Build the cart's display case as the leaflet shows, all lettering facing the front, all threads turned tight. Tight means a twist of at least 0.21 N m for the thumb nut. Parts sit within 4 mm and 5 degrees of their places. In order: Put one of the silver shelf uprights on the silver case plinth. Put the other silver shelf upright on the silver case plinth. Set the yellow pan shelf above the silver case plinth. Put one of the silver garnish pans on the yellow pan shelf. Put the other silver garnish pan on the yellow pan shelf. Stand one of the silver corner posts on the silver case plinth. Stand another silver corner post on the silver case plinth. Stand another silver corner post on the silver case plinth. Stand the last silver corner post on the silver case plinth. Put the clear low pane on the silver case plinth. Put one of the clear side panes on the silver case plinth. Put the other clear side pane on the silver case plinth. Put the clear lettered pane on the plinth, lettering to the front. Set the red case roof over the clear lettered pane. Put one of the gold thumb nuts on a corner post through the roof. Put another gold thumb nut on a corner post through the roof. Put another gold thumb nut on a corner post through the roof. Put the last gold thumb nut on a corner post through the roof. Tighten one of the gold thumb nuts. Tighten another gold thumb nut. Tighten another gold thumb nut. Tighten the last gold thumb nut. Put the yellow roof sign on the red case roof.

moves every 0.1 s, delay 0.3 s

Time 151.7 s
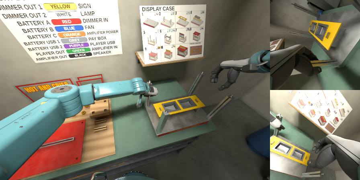C545 R590571328500600500499500600036t515521624i521572625m504572626e634546249 L522623357486586549403498475019t515470625i521436626m504436625e441566299 E500545

Lt500502500i500498500m500498500
L500500500t500506500i500495500m500494500
Lt500507500i500494500m500493500
Lm500495500
hold
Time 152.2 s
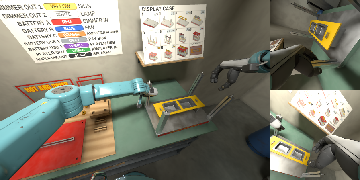C545 R590571328500600500499500600036t515521624i521572625m504572626e634546249 L522623357485586549403498475025t515473625i522433626m504433626e442567299 E500545

Lt500501500
hold
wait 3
Le500514495
Le501525490
Le503528488
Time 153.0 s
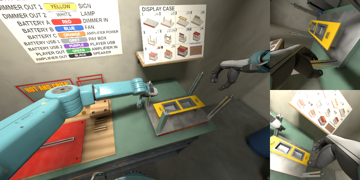C545 R590571328500600500499500600036t515521624i521572625m504572626e634546249 L522623357485586549403498475037t515479625i522427626m504427626e442567299 E500545

Le506526487
L501500500e508525486
Le510523486
Le511522485
Le513521484
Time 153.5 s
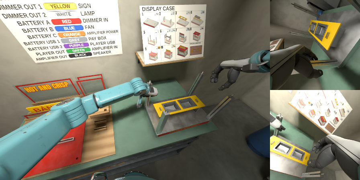C545 R590571328500600500499500600036t515521624i521572625m504572626e634546249 L522623357486586549403498475037t515479625i522427626m504427626e443577294 E500545

Le510515488
hold
L500500500
hold
hold
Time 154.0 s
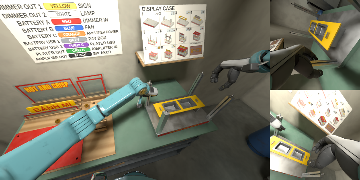C545 R590571328500600500499500600036t515521624i521572625m504572626e634546250 L522623357486586549403498475037t515479625i522427626m504427626e449588287 E500545

L502486492e494494505
L503473483t500496500i500504500m500504500e490492507
L498470475499497498500t500493500i500506500m500509500e486499501
L488476471498493495500i500506500m500506500
L471487475497489493500t500494500i500507500m500501500
L456498482497486492500t500494500i500506500
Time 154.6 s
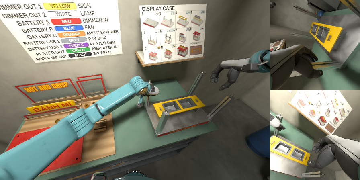C545 R590571328500600500499500600036t515521624i521572625m504572626e634546249 L523617354486586549403498475036t515479625i522428626m504428626e447587288 E500545

L448506490497486493500t500495499i499504499m500504499
L446509497497486494500t500498500m500504500
L445510501497486494500t500497499i500503499m500502499
L446510503497487495500t501491498i500506499m500501499
L446510504498487495500t500498499i500499500m500501499
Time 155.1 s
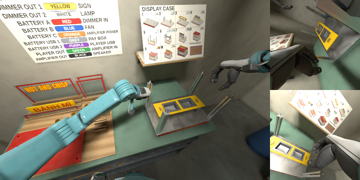C545 R590571328500600500499500600036t515521624i521572625m504572626e634546249 L506612342487589543410508457019t515469625i521438626m504433626e431595281 E500545

L447511504498487495500t500494498i500501499m500504499
L447511504498488496500t499505501i500497501m500502501
L447511505498488496500
L446511505498487496500i500498501
L446510504498487496500
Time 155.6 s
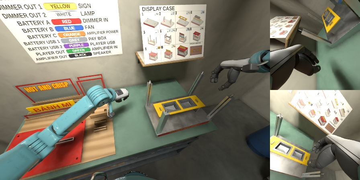C545 R590571328500600500499500600036t515521624i521572625m504572626e634546249 L477617343487593536425515436010t516464623i521440624m504437624e411598268 E500545

L447510504498487496500
L447510504499487495500
L446511504499488495500
L446510503499488496500
L446510502499487496500
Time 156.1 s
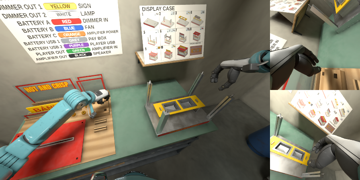C545 R590571328500600500499500600036t515521624i521572625m504572626e634546249 L448623344487595529443517420015t515468624i521438625m504438626e396596256 E500545

L446510502499487496500
L446510502499487496500
L446509501499487496500
L447510500499487496500
L447509500499487496500
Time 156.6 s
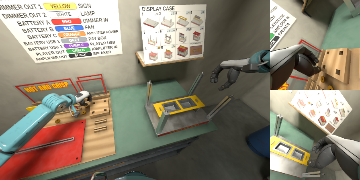C545 R590571328500600500499500600036t515521624i521572625m504572626e634546249 L419629345490596525465520408015t515468624i521438625m504438626e386591246 E500545

L446509499500487496500
L446509498500487496500
L446509497500486497500
L446509497500486497500
L446509496500486496500
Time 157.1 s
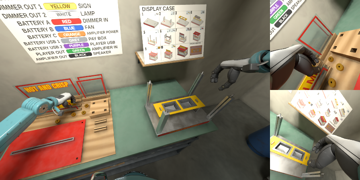C545 R590571328500600500499500600036t515521624i521572625m504572626e634546249 L390634345492597521490520403015t515468624i521438625m504438626e381586240 E500545

L448508495501487496500
L455507495501488497500
L465505496501490498500
L481502498
L494501499
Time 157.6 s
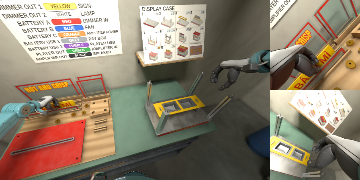C545 R590571328500600500499500600036t515521624i521572625m504572626e634546249 L362638342495598520516521403015t515468624i521438625m504438626e379583240 E500545

hold
hold
L500500500
hold
hold
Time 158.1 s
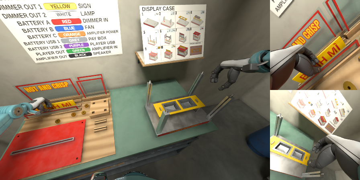C545 R590571328500600500499500600036t515521624i521572625m504572626e634546249 L352640341495598520525521405015t515468624i521438625m504438626e379583241 E500545

L500510501499499500500
L500520502
L500524502
L499521500
L500512500
L500504500
hold
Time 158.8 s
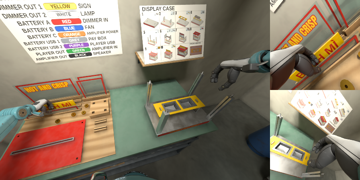C545 R590571328500600500499500600036t515521624i521572625m504572626e634546249 L352646342495598519525520405015t515468624i521438625m504438626e381585243 E500545

Lt500498500i500502500m500503500
Lt500495500i500505500m500505500
Lm500505500
Lt500496500i500505500m500506500
Lt500496500i500505500m500505500
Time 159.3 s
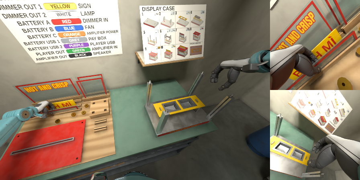C545 R590571328500600500499500600036t515521624i521572625m504572626e634546249 L352649342494598520525520405013t515467624i521439625m504440626e382587244 E500545

Lt500496500i500505500m500506500
Lt500501500i500505500m500501499
Lt501495498i500503498m500502498
Lt502489496i499506497m500504497
Lt502483494i499507496m500505498
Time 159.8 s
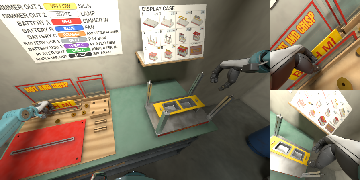C545 R590571328500600500499500600036t515521624i521572625m504572626e634546249 L352649342494598520525520405001t515463625i521446626m504446626e382587244 E500545

hold
Li500508497m501506498
hold
hold
L500486501495500498500m500506497
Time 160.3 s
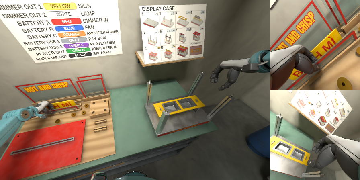C545 R590571328500600500499500600036t515521624i521572625m504572626e634546249 L352650342494598519525520405000t515461624i521447625m504447626e382587244 E500545

L500473502490500497500
L503465503492500498500
L508464502
L516459504499499500500
L524456505499499500500
L529456506499499500500
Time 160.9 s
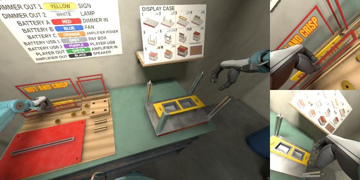C545 R590571328500600500499500600036t515521624i521572625m504572626e634546249 L353639342497599510526510404000t515461624i522447625m504447625e380582246 E500545

L532457505499498499500
L534458504
L535458503500499500500
L536460501500499500500
L536460500500498500500
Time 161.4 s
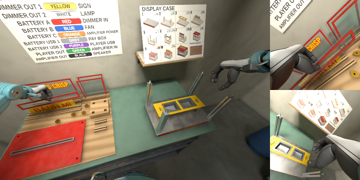C545 R590571328500600500499500600036t515521624i521572625m504572626e634546249 L367616345497600508528509405000t515461624i522447625m504447625e376576245 E500545

L537461499500498500500
L538462498500498499500
L538462496500498499500
L538462495500498500500
L538462494500498500500
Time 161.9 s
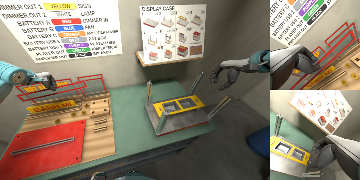C545 R590571328500600500499500600036t515521624i521572625m504572626e634546249 L387594345497600509531509405000t515461624i522447625m504447625e376573251 E500545

L538463494500498499500
L537464493500498499500e514489530
L535466493e510480527
L531470494500499500500e506474522
L526475494500498500500e504473517
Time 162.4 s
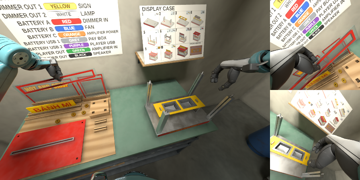C545 R590571328500600500499500600036t515521624i521572625m504572626e634546249 L407574342497600509535510407000t515461624i522447625m504447625e382571264 E500545

L521481495e503477513
L516485496500499500500e503482510
L511489498e503487507
L506493499t500486494e501491503
L503497499e500496501
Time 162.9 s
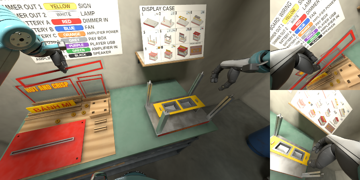C545 R590571328500600500499500600036t515521624i521572625m504572626e634546250 L421560339496599509538510408000t515461624i522447625m504447625e385558276 E500545

L501499499500500499500e498499499
L500500500
hold
B500499499
B503493494
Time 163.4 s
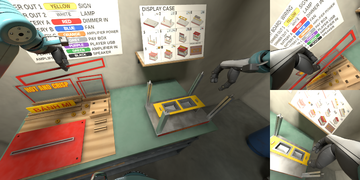C545 R590571328500600500499500600036t515521624i521572625m504572626e634546249 L424558339497600509538510408000t515461624i522447625m504447625e386554277 E500545

B508481485
B513468474
L506499502500500501500 B516456465
B518449458
B520446455
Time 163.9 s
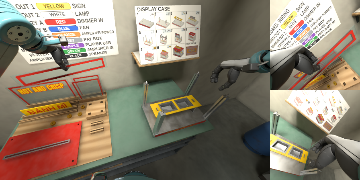C545 R591570328500600500499500600036t515521624i521572625m504572626e633546250 L424558339498600510538510408000t515461624i522447625m504447625e385554276 E500545

B520446456
L499500500 B518450460
B515458466
B512469474
B507482484
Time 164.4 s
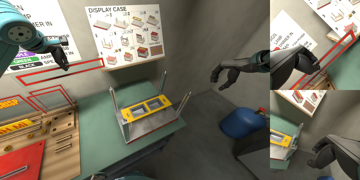C545 R590571328500600500499500600036t515521624i521572625m504572626e631546250 L424558339497600509538510408000t515461623i522447625m504447625e382554274 E500545

hold
hold
hold
hold
hold
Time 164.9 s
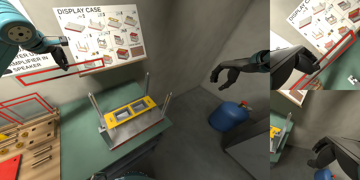C545 R590571328500600500499500600036t515521624i521572625m504572626e634546249 L424558339496599509539510408000t515461623i522447625m504447625e385554277 E500545

hold
hold
hold
hold
L515505507e506496507
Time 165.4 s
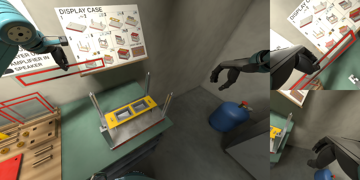C545 R590571328500600500499500600036t515521624i521572625m504572626e634546249 L424558339497599510538510408000t515461623i522447625m504447625e386554277 E500545

L529511514e512492514
L539515519500500499500e519488520
L544516520500499499500e522485522
L546516518500498499500e526484523
L547515516500498500500e531487523
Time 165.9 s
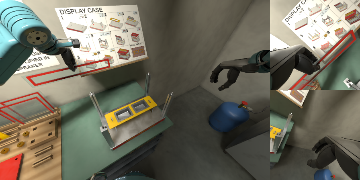C545 R590571328500600500499500600036t515521624i521572625m504572626e634546250 L432561343497600509538510408000t515461623i522447625m504447625e388553280 E500545

L548514515500497500500e538493524
L549513513501496500500e542498523
L548513511501496500500e541494519
L545511509500496500500e539492515
L539509506500496500500
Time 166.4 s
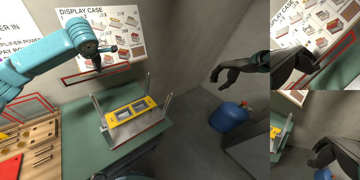C545 R590571328500600500499500600036t515521624i521572625m504572626e634546250 L457570352497600509543509410000t515461623i522447625m504447625e404546293 E500545

L533508505501497500500
L526506504501497499500
L520505502500498499500
L513503501500499500500e513497502
L508502501501499500500t500486495i499509496e507494501
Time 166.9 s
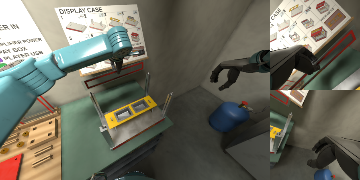C545 R590571328500600500499500600036t515521624i521572625m504572626e634546250 L478575357496599509549510413000t515461623i522447625m504447625e425544301 E500545

hold
hold
L500499500
hold
hold
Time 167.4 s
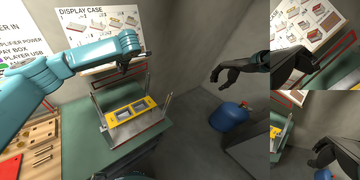C545 R590571328500600500499500600036t515521624i521572625m504572626e634546249 L483577357496599510551510415000t515462624i521448625m504447625e431543302 E500545

hold
L500501500
L500502500500500501500e500495500
L500503500500501502500e500492500
L499504501500501502500e500494500
L499506501500500502500e500499500
L500508501e501502500
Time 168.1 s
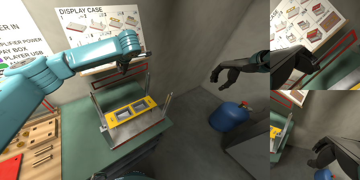C545 R590571328500600500499500600036t515521624i521572625m504572626e634546249 L483577357496599510551510415000t515462624i521448625m504447625e432543302 E500545

L500510500501501501500
L500510500501501501500
L500507499
hold
L500500500
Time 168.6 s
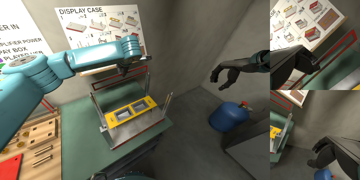C545 R590571328500600500499500600036t515521624i521572625m504572626e634546249 L483581358493599510549513414000t515462624i521448625m504447625e432542302 E500545

hold
hold
L500500500
L501501501
hold
L501502500
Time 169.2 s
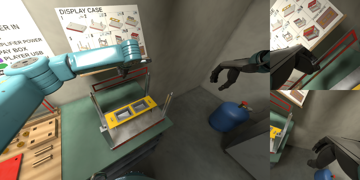C545 R590571328500600500499500600036t515521624i521572625m504572626e634546249 L483583358492599511549513414000t515462624i521448625m504447625e432543302 E500545

L500504500
L500505500
L498504499
L497502498
L498501498
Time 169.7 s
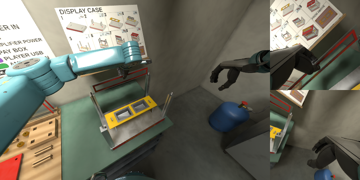C545 R590571328500600500499500600036t515521624i521572625m504572626e634546249 L483584358492599511549513414000t515462624i521448625m504447625e432544302 E500545

L499502499
L500504500
L500505500
L500504500
hold
